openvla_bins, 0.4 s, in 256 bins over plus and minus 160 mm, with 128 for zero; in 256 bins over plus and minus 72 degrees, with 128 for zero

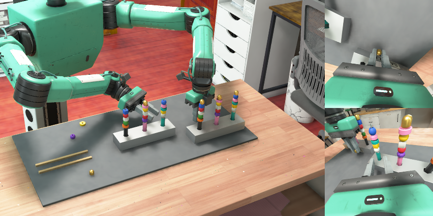R -34 23 1723, 80 56 -23, -53 45 -72, 27. L 132 35 1767, -5 84 55, 72 -35 60, 15. Camera 1035, 4 -84 -54

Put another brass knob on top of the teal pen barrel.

128 128 128 128 128 128 62 109 94 96 129 110 117 28
